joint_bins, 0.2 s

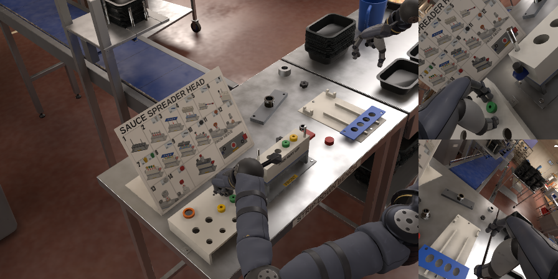R joints 133 74 -96 116 89 -90 45, 459 -340 246, 0 0 -100, 100 -8 0, 70, tips 15 4 125, 24 89 126, 6 89 126, -10 41 66, -21 39 60. L joints 96 68 -91 117 72 -63 39, 528 267 65, 0 0 -100, -97 24 0, 36, tips 14 -21 125, 24 -72 126, 6 -72 125, -10 -40 66, -22 -39 59. Torso joints 625. Base. Camera -92 907 1070, 56 -51 -66, -73 -68 -9

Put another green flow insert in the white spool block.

128 128 128 128 128 128 128 188 128 128 128 128 128 128 128 128 128 128 128 128 128 128 128 128 128 128 128 128 128 128 79 129 124 128 128 132 128 128 132 128 128 128 128 128 128 128 128 128 128 128
